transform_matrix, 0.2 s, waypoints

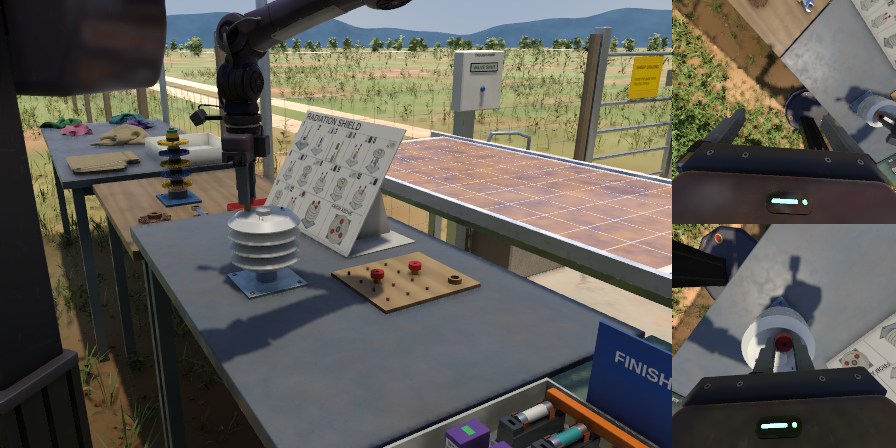R 360 -100 168, 0 0 -100, 98 18 0, 24. L 461 318 444, 0 0 -100, 0 -100 0, 110. Base. Camera -511 -593 440, 89 32 -32, 34 -94 0
right matrix: -0.183 0.983 -0.002 0.360 0.983 0.183 -0.003 -0.100 -0.003 -0.002 -1.000 0.168; gripper: 0.024
left matrix: 1.000 0.000 -0.001 0.461 0.000 -1.000 -0.001 0.318 -0.001 0.001 -1.000 0.444; gripper: 0.110
base: 0.000 0.000 0.000

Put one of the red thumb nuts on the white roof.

right matrix: 0.699 0.715 0.001 0.360 0.715 -0.699 -0.001 -0.100 0.000 0.001 -1.000 0.166; gripper: 0.000
left matrix: 1.000 0.000 -0.001 0.461 0.000 -1.000 -0.001 0.318 -0.001 0.001 -1.000 0.443
